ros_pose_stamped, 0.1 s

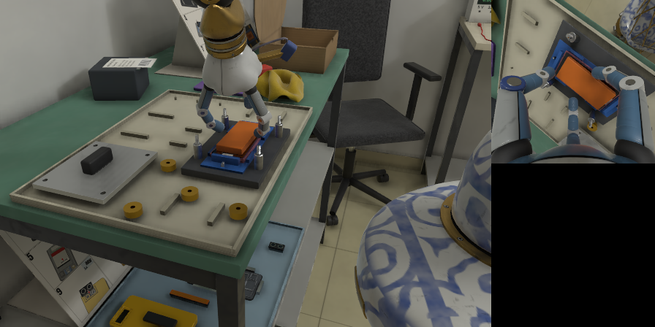R 388 -268 930, -10 -38 -92, 22 89 -40, 65, tips 0 -40 147, 35 21 146, -35 20 147. Base. Camera 326 355 1208, 8 -86 -51, -100 -9 -1
pose: {position: {x: 0.3878, y: -0.2682, z: 0.9301}, orientation: {x: -0.116, y: -0.972, z: 0.201, w: 0.027}}
gripper: {position: 0.0647}
thumb: {thumb_x: 0.0000, thumb_y: -0.0399, thumb_z: 0.1468}
index: {index_x: 0.0350, index_y: 0.0206, index_z: 0.1464}
middle: {middle_x: -0.0349, middle_y: 0.0203, middle_z: 0.1466}
base: {forward: 0.0000, left: 0.0000, turn_left: 0.000}

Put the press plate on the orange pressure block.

pose: {position: {x: 0.4029, y: -0.2630, z: 0.9584}, orientation: {x: -0.202, y: -0.961, z: 0.190, w: -0.008}}
gripper: {position: 0.0649}
thumb: {thumb_x: 0.0000, thumb_y: -0.0416, thumb_z: 0.1468}
index: {index_x: 0.0359, index_y: 0.0211, index_z: 0.1463}
middle: {middle_x: -0.0353, middle_y: 0.0205, middle_z: 0.1466}
base: {forward: 0.0001, left: 0.0001, turn_left: 0.000}
